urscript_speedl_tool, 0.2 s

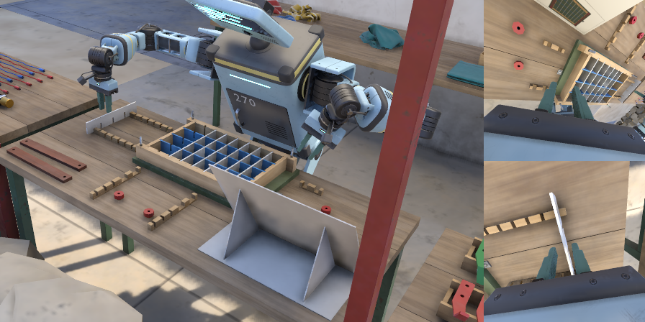R -482 896 1860, 0 100 0, -81 0 58, 29. L 231 752 1335, -35 90 25, -83 -43 35, 30. Base. Camera 960, 3 51 86, 100 -5 0

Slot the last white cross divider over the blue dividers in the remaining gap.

speedl(in_tool([-0.003, 0.001, 0.082, 0.00, 0.00, 0.00]), a=5) # right
rq_move(188) # right
speedl(in_tool([0.000, 0.000, 0.000, 0.00, 0.00, 0.00]), a=5) # left
rq_move(185) # left
set_base([0.000, 0.000, 0.00])
